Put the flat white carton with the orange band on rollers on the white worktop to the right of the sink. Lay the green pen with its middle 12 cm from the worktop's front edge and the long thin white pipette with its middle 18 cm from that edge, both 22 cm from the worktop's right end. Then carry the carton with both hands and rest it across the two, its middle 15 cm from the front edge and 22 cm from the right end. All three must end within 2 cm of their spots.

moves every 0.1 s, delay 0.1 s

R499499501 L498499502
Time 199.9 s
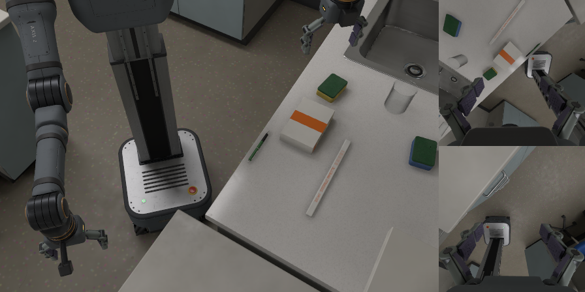C557 R412745331500600500403500477106e394694410 L562673428500600500403500477106e555629508

L499500502
L499504502500501500500
L500511502501504499500
L501520501501507499500
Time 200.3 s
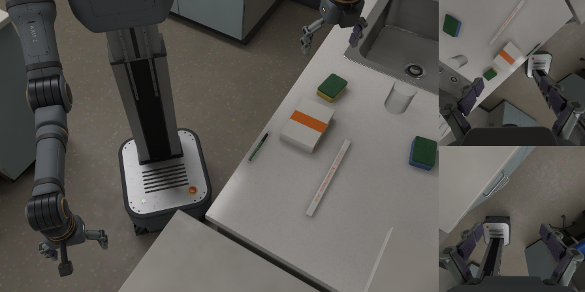C557 R412745331500600500403500477106e394694410 L562674428500600500402500478106e555629508

L502530500502509498500
L501538499502511498500
L500545498502514498500e507541493
L497551497502516498500e506552493
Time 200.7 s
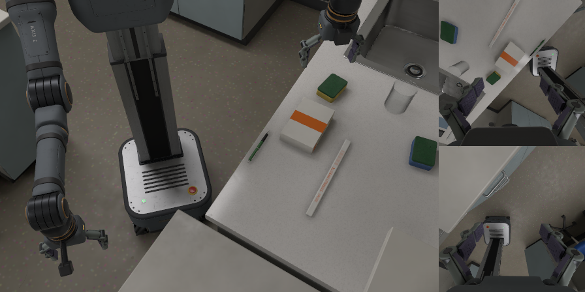C557 R413745331500600500403500477106e394694410 L563686427502600503400502491106e558638507

Re500498499 L493556497501517497500e502557492
L488559496501518497500
L483560496500519497500
L478559495499518497500
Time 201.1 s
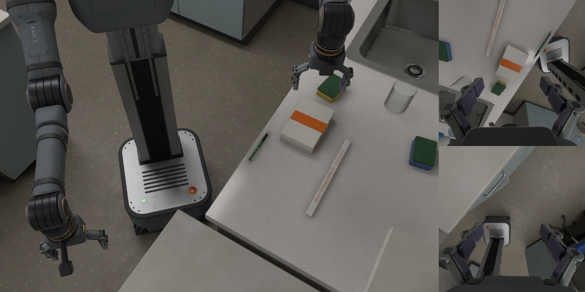C557 R413745331500600500403500477106e394694410 L560710424505600504401505517106e558665503

L474558495499517497500
R498499502 L470554495498516497500
L466549495498515497500
L464543496498513497500
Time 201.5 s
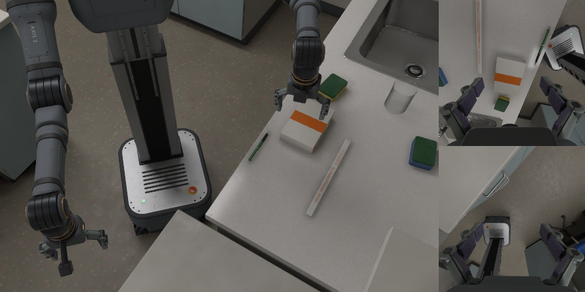C557 R413745331500600500403500477106e394694410 L552729422509600501407508535106e552684502

L463537497498512498500
L464531498498510498500
L466525500498507498500
L469520501499505498500
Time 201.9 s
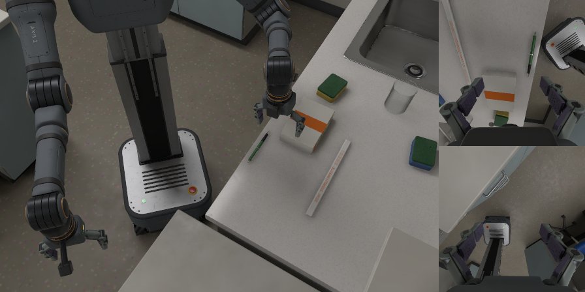C557 R412745331500600500403500477106e394694410 L538744420512599497413511548106e537705501

L473515502499504498500
L477512503499503499500
L481508503500502499500
L486505503
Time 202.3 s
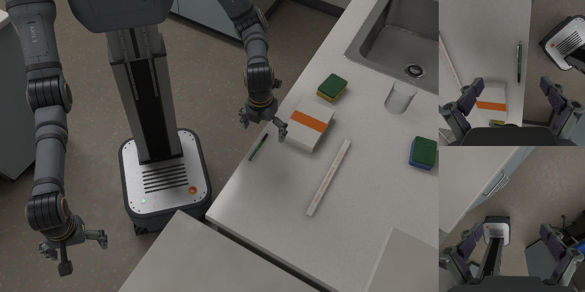C557 R412745331500600500403500477106e394694410 L529750421513599495416514552106e521716501

L491502502500501500500
hold
L499500501
hold
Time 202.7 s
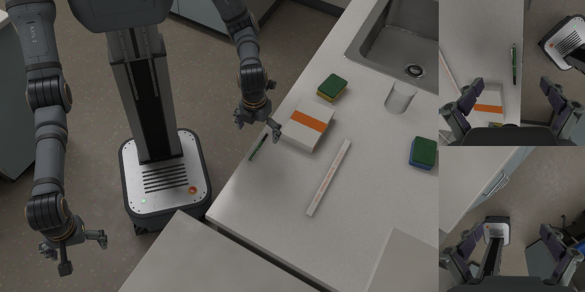C557 R412745331500600500403500477106e394694410 L526751421513599495417514553106e515719501

hold
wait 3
L499498502
hold
L499498502
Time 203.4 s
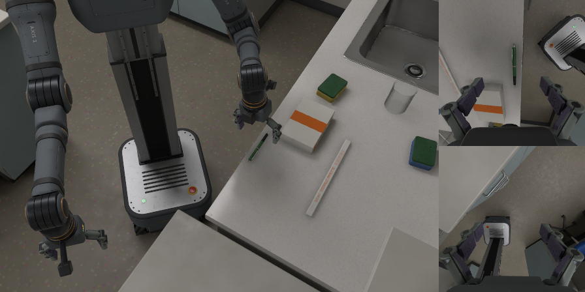C557 R412745331500600500403500477106e394694410 L526751421513599495417514553106e515719502

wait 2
L499499501500500500460
L500499501500500500460
L500499501500500500460
hold
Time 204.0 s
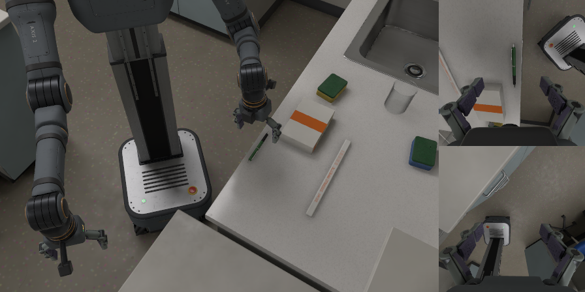C557 R412745331500600500403500477106e394694410 L526751421513599495417514553105e515719502

L499499501500500500460
L499499501500500500460
L499499501500500500460
L500499501500500500474
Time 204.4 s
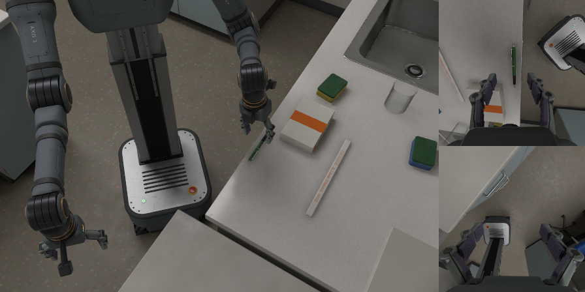C557 R412745331500600500403500477106e394694410 L526751421513599496417514553049e515719501

hold
hold
hold
L500506503501500502500
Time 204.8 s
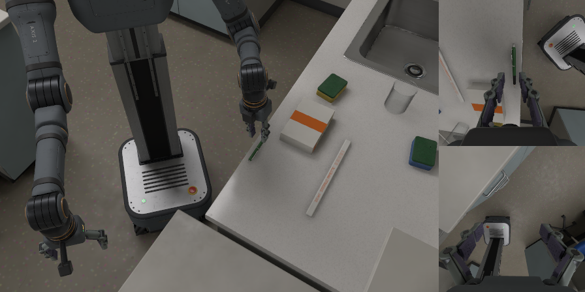C557 R412745331500600500403500477106e394694410 L526751421513599496417513553030e516719501

L502514505502500505500
L503521506502499507500
L504521506502499508500
L503518505502500507500
